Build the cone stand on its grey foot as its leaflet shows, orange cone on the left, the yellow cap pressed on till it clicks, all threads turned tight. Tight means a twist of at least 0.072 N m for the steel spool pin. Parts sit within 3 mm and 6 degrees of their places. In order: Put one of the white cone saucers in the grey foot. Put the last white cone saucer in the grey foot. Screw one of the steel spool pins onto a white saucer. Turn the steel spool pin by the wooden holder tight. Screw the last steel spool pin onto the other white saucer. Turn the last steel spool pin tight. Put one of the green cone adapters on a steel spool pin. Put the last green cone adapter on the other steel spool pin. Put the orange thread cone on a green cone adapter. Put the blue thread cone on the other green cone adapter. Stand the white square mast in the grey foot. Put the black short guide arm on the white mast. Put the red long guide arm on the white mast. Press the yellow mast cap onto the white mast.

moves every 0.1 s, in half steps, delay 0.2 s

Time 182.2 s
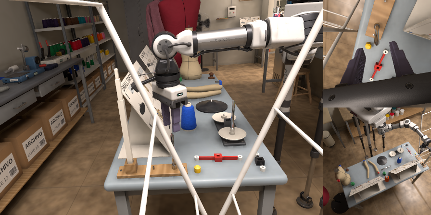C523 R503577397500600500450500586040e592519407

R501500503499500502500
hold
hold
R501510498
R500520496
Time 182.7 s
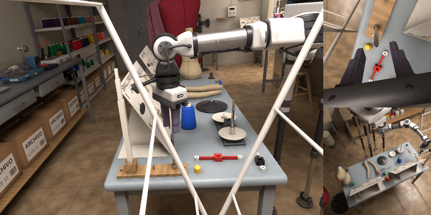C523 R503577398500600500449500586040e592519407

R500526496
R501526498
R502536501
R502548501499500502484
R500546500
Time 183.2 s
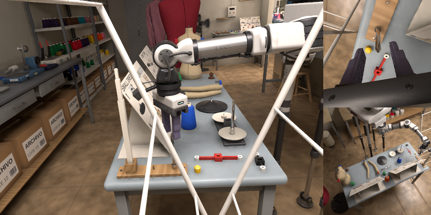C523 R504583397500600500449500586040e592522406

R498534499
R499520502
R499514502
R500508500
hold
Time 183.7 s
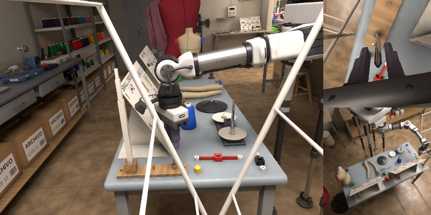C523 R503592397499600499449500586024e592525405

hold
R500500500500500500476
hold
hold
hold
hold
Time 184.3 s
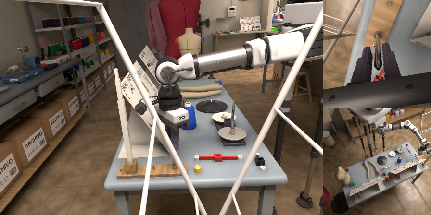C523 R503592397499600499449500586010e592526405

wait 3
R500488500
R500474500500498500500
R500460500500494500500
R501454503500488500500
R500458504500480500500
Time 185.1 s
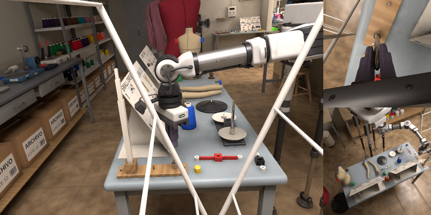C523 R503588397499600499448500585009e593524405

R499468506501470498500
R496476510501466498500
R495476511500464500500
R496476514500464500500
R495478516500466500500
